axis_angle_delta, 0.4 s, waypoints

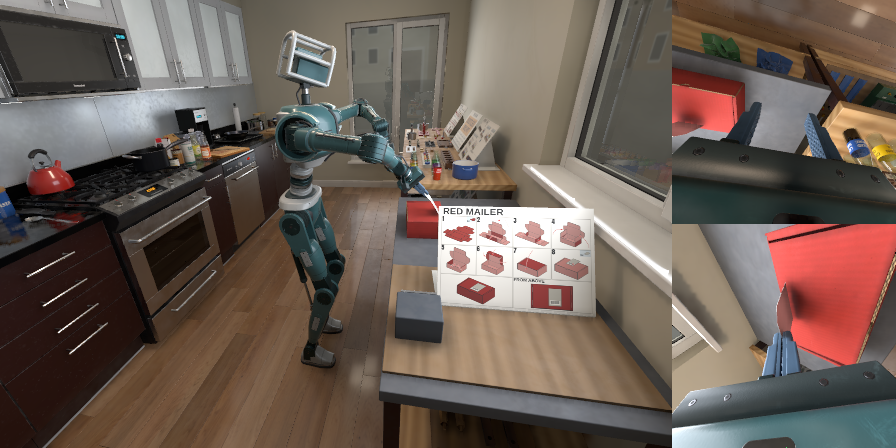R 536 -27 175, 67 26 -70, -72 0 -69, 0. L 373 235 224, 22 1 -98, 1 100 1, 59. Base. Camera 415 -1383 648, -19 89 -42, 98 18 -6

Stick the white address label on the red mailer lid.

right position: -2.5 -0.2 -4.1; rotation: -0.06 1.00 0.00 8.4; gripper: 0.0
left position: 0.0 0.0 -0.1
base: 0.0 0.0 0.0
